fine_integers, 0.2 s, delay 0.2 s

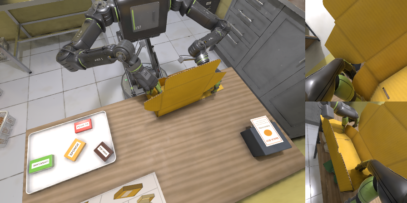R 498 -126 880, -1 -6 -100, 75 66 -5, 89, tips 15 -4 125, 23 98 125, 6 102 125, -10 40 66, -21 39 59. L 605 151 871, 62 1 -79, -79 -2 -62, 38, tips 14 8 124, 19 -35 106, 4 -55 125, -10 -40 66, -21 -39 60. Base. Camera 840 -239 1447, -43 17 -89, 35 94 1
49812,-12562,88041,12836,28461,-902,8944,1510,-450,12455,2345,9831,12550,646,10157,12455,-980,4008,6615,-2136,3942,5935,60463,15091,87053,-18569,18179,-6289,3807,1385,836,12404,1851,-3474,10577,422,-5468,12480,-983,-3983,6631,-2117,-3909,5987,0,0,0

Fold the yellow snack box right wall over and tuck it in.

50188,-13709,87567,9402,29031,-1286,8882,1521,-452,12466,2342,9859,12544,618,9724,12586,-981,4011,6585,-2110,3947,5948,60780,15272,85454,-18427,17980,-6356,4039,1591,1200,12329,1782,-3248,10350,423,-5453,12462,-973,-4003,6714,-2087,-3912,5974,-4,-1,-1
